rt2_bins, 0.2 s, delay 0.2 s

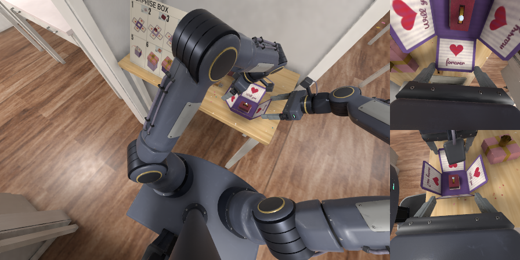R 471 -111 75, 10 70 -71, 99 -13 0, 96. L 494 70 69, 5 43 -90, -99 13 1, 97. Base. Camera 27 24 592, 38 18 -91, 42 -91 0

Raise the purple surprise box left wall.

0 128 128 128 128 128 128 46 127 118 132 107 131 126 36 128 128 128
